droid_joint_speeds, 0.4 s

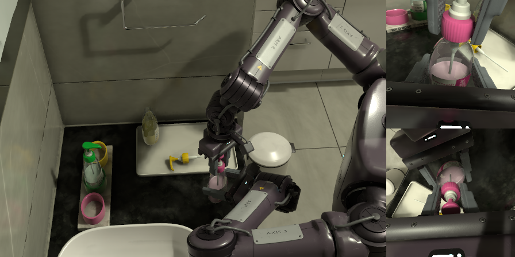R joints 124 9 -110 99 -70 31 26, 431 20 978, 0 1 -100, 44 90 1, 31. L joints 87 28 -117 132 -40 -91 -30, 442 18 905, 92 -18 -34, -19 -98 1, 65. Torso joints 658. Base. Camera 225 827 2014, 22 -64 -73, -94 -33 0

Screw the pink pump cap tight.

[0.01, -0.01, -0.01, -0.01, -0.01, 0.02, 1.98, 1.00, 0.00, 0.01, 0.01, 0.00, 0.00, 0.00, -0.01, 0.50, -0.002, 0.000, 0.000, 0.000]
